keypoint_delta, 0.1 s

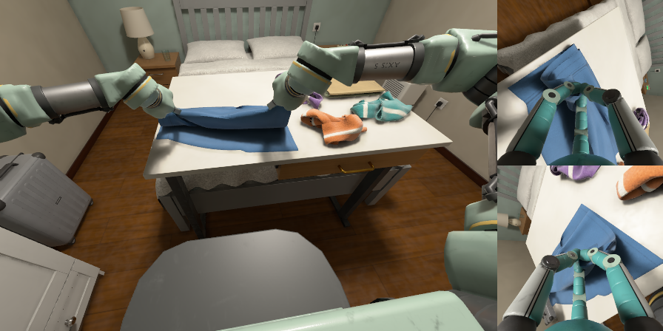R 94 288 525, -10 67 74, 9 75 -66, 0, tips 0 -5 148, 5 3 145, -11 4 148. L -272 341 569, -11 66 74, -9 -75 66, 0, tips 0 6 147, 6 -1 147, -11 -4 147. Base. Head -8 48. Camera 1258, 0 75 67, 100 0 0

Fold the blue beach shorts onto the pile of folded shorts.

R495469529497466528504527478t500530478i470482472m537481468 L497484517497463529505527477t500470478i466517467m537518468 B500500500 E500500
